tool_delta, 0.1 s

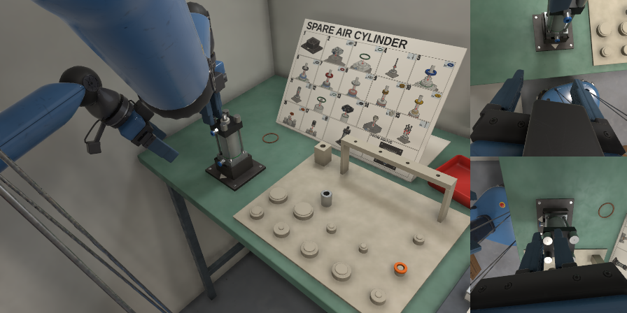R -125 458 747, 0 100 0, 62 0 78, 21. L -236 476 679, 45 86 22, 45 0 -89, 80. Base. Camera 1431, -10 61 78, 99 15 0

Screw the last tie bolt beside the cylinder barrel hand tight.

R500499494500500490500 L500500500 B500500500
